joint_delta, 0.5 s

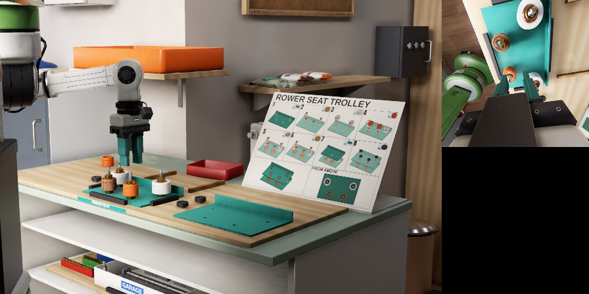R joints -20 81 85 115 -84 -98 -137, 637 -236 113, 0 -1 -100, 67 -74 1, 33. Torso joints 426. Base. Camera -1092 -309 449, 98 -9 -17, -9 -100 0

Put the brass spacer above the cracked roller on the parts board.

R389471541494543522615500 T502 B500500500
